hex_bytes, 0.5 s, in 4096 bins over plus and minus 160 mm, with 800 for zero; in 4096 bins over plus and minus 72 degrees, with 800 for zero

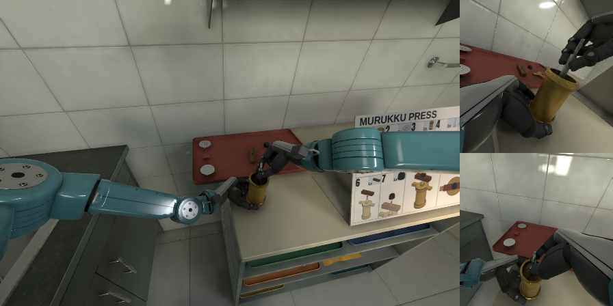R 83 330 313, -56 83 -3, -5 0 100, 0, tips 16 37 124, 16 56 126, 6 45 63. L 78 444 316, 90 42 -7, -9 1 -100, 37, tips 14 -10 124, 14 -77 125, 6 -45 62. Base. Head -10 40. Camera 457, 0 64 77, 100 0 0

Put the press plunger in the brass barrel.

800800800800800800E1B7EA74E80D7EE8B580C8007E6827800800800800800800C63800800800800800800800800800800800800800800
